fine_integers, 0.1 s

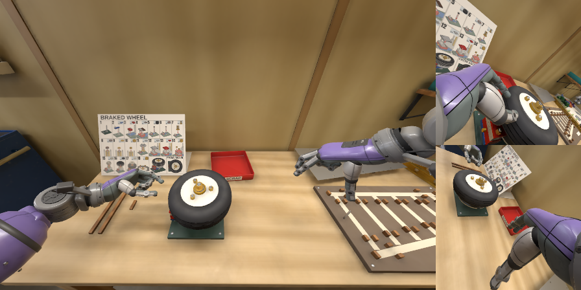R 416 -265 1070, 0 0 -100, 70 71 0, 96, tips 15 -12 123, 23 106 124, 6 106 125, -10 40 66. L 463 192 996, -10 -95 -28, -99 11 -2, 17, tips 15 -24 124, 15 -69 125, 6 -44 73, -10 -40 66. Base. Head 0 34. Camera 164 0 1358, 83 0 -56, 0 -100 0
41588,-26546,106983,11961,29012,-14,9600,1528,-1220,12288,2350,10605,12412,622,10638,12549,-972,4047,6597,46323,19165,99629,13153,-14887,10075,1724,1501,-2423,12424,1494,-6936,12515,629,-4357,7265,-971,-4029,6582,0,0,0,12,6004

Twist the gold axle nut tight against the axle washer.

41613,-26561,106969,11962,29017,-3,9600,1499,-1198,12280,2343,10626,12452,673,10684,12530,-970,4048,6588,47509,16548,102305,12332,-16280,8747,1764,1527,-2388,12424,1553,-6947,12515,608,-4366,7413,-979,-4082,6544,2,-7,-1,8,6003
